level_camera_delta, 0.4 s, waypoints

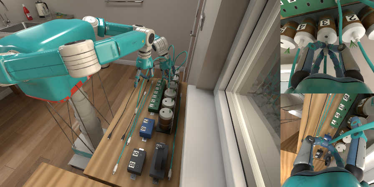R 9 416 601, -1 100 4, 80 3 -60, 0, tips 0 -6 112, 75 0 122, 0 8 112, -76 0 122. L 172 502 719, 35 92 -16, -26 26 93, 6, tips 0 8 122, 13 0 122, 0 -11 122, -7 0 121. Base. Camera 672, -2 66 75, 100 4 0

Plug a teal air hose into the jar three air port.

R500499500t500508493i500500500m500487490r500500500 L501503499500500500494t500481487i471500479m500528480r525500480 B500500500
